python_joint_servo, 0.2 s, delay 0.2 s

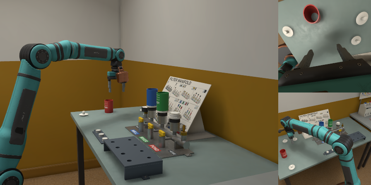R joints -36 15 81 0 85 119, 666 441 163, 0 -1 -100, 99 13 -1, 78. Camera 380 -1315 439, 24 96 -16, 97 -24 0
arm.servo_j([-0.631, 0.260, 1.406, -0.004, 1.480, 2.077])
arm.gripper.move(0.078)

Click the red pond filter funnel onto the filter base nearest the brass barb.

arm.servo_j([-0.755, 0.328, 1.371, 0.003, 1.445, 2.199])
